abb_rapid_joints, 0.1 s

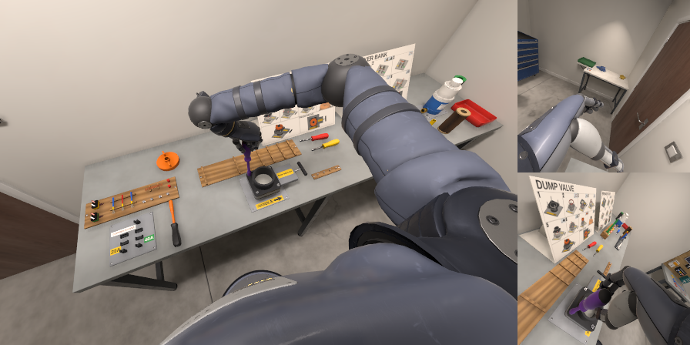R joints 85 21 -103 90 71 -110 156, 521 -154 1109, -2 -2 -100, 6 -100 2, 17, tips 13 28 124, 25 64 125, 5 57 124, -10 43 56, -22 42 51. L joints -1 139 22 138 -97 102 14, 398 405 1463, 74 40 -54, 48 -88 0, 96, tips 15 12 123, 21 -106 124, 4 -106 125, -13 -107 122, -28 -104 102. Torso joints 917. Base. Head -22 57. Camera 115 -25 1615, 50 -21 -84, -38 -93 0
T_ROB_R: MoveAbsJ [84.9,20.5,-103.3,89.7,71.1,-110.3,155.8], vmax, fine, tool0;
T_ROB_R: g_MoveTo 17.4;
T_ROB_R: Set_thumb [13.2,28.1,123.9];
T_ROB_R: Set_index [25.0,64.4,125.4];
T_ROB_R: Set_middle [5.5,56.6,124.2];
T_ROB_R: Set_ring [-10.4,42.7,56.0];
T_ROB_R: Set_little [-21.9,41.7,51.1];
T_ROB_L: MoveAbsJ [-1.4,139.1,22.1,138.3,-96.8,102.4,14.0], vmax, fine, tool0;
T_ROB_L: g_MoveTo 96.0;
T_ROB_L: Set_thumb [15.1,12.0,123.1];
T_ROB_L: Set_index [21.1,-105.7,124.2];
T_ROB_L: Set_middle [4.0,-106.2,125.3];
T_ROB_L: Set_ring [-12.5,-106.9,121.5];
T_ROB_L: Set_little [-28.1,-104.4,102.2];
Set_torso [917.3];
Set_base [0.0,0.0,0.0];
Set_head [-22.3,57.3];

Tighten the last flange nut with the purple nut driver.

T_ROB_R: MoveAbsJ [84.8,20.4,-103.3,89.4,71.1,-110.3,155.8], vmax, fine, tool0;
T_ROB_R: g_MoveTo 2.0;
T_ROB_R: Set_thumb [23.5,44.3,119.7];
T_ROB_R: Set_index [21.0,49.9,120.4];
T_ROB_R: Set_middle [5.5,53.6,121.2];
T_ROB_R: Set_ring [-10.1,42.2,56.1];
T_ROB_R: Set_little [-21.2,40.8,51.4];
T_ROB_L: MoveAbsJ [-1.5,139.0,22.0,138.2,-96.9,102.4,14.0], vmax, fine, tool0;
Set_base [0.0,0.1,0.0];
Set_head [-22.2,57.2];
